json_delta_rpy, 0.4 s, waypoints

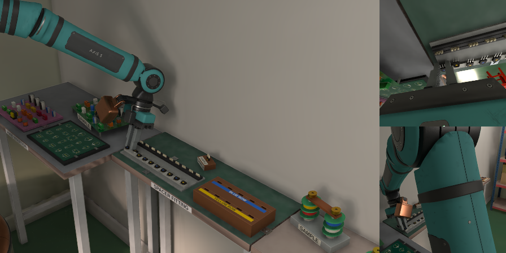R 667 261 21, -24 -25 -94, 73 -68 0, 14. Base. Camera 959 -1019 764, -7 88 -46, 100 8 1

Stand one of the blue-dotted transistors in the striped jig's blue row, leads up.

{"arm": {"position": {"x": 10.4, "y": -4.1, "z": 20.0}, "rotation": {"roll": -0.2, "pitch": 0.0, "yaw": -0.1}, "grip": 0.09}}
